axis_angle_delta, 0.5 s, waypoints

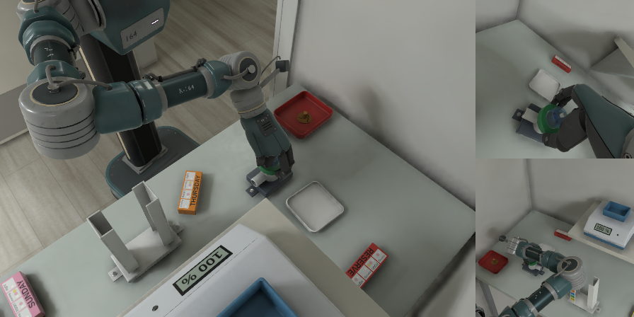R 552 -18 75, 1 1 -100, 98 -22 0, 51, tips 14 12 124, 24 78 125, 6 79 125, -10 42 56, -22 42 51. Camera 800 -410 738, -38 43 -82, 75 66 -1

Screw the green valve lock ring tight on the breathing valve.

position: 0.1 0.0 -0.1; rotation: 0.00 0.01 -1.00 52.4; gripper: 3.6; thumb: 0.5 3.1 -0.6; index: -0.1 -1.3 -0.2; middle: 0.1 -1.1 -0.2; ring: 0.0 0.1 -0.1; little: 0.0 0.0 0.0
